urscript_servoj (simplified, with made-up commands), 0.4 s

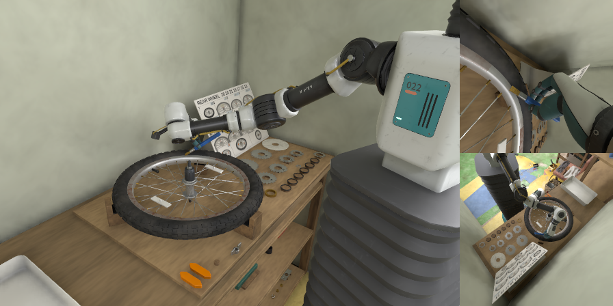R joints 12 51 52 6 -98 65, 193 -725 926, -55 14 -82, -25 -97 0, 9, tips 16 33 124, 25 56 126, 7 57 125, -10 43 56, -22 42 51. Torso joints 444. Base. Camera 706 317 1477, -48 -75 -45, -85 52 4
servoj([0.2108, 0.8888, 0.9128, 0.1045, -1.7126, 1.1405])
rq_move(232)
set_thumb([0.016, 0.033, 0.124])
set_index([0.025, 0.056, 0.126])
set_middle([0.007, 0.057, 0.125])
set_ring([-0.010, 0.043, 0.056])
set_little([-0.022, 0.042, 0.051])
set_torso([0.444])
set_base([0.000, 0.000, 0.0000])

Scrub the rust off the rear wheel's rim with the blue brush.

servoj([0.1925, 0.9024, 0.9415, 0.1332, -1.7518, 1.1575])
rq_move(255)
set_thumb([0.018, 0.055, 0.116])
set_index([0.022, 0.045, 0.121])
set_middle([0.006, 0.046, 0.120])
set_little([-0.021, 0.041, 0.052])
set_base([0.000, 0.000, 0.0002])
